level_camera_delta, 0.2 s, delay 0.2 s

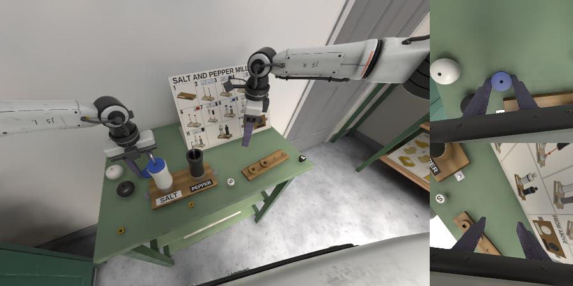R 122 383 404, 0 100 0, 23 0 97, 72. L -248 456 292, 0 100 0, 91 0 41, 47. Base. Camera 468, 0 72 69, 100 0 0

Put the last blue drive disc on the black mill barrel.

L502490501500500500489 B500500500
